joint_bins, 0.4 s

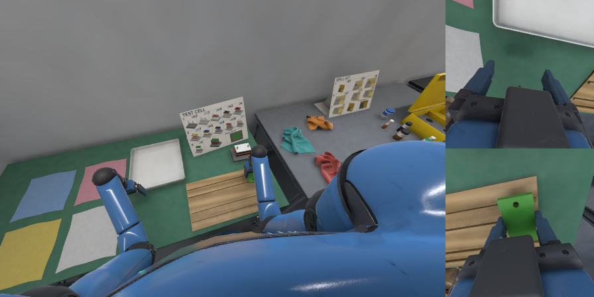R joints 13 -1 105 0 -103 -12, 420 -296 858, 0 0 -100, -3 -100 0, 56. L joints 17 9 102 0 -111 -18, 465 336 907, 0 0 -100, -1 -100 0, 94. Torso joints 741. Base. Head -17 54. Camera 100 -22 1657, 55 -17 -81, -30 -95 0

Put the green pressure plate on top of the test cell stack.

127 134 133 128 118 105 143 128 128 128 128 128 128 255 128 128 128 128 128 128
